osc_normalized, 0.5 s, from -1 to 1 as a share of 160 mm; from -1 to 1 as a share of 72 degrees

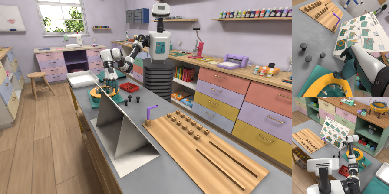R 633 -379 124, 0 -1 -100, 94 34 0, 40, tips 15 9 124, 15 83 125, 7 44 75, -10 40 66, -21 39 60. Base. Camera 1486 -239 504, -89 7 -46, 7 100 1

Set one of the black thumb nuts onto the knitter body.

[0.057, 0.329, -0.284, 0.002, -0.001, 0.120, 0.52, -0.001, 0.033, 0.001, 0.000, -0.034, 0.002, 0.000, 0.000, 0.000, 0.000, 0.000, 0.000, 0.000, 0.000, 0.000, 0.000, 0.000, 0.000]
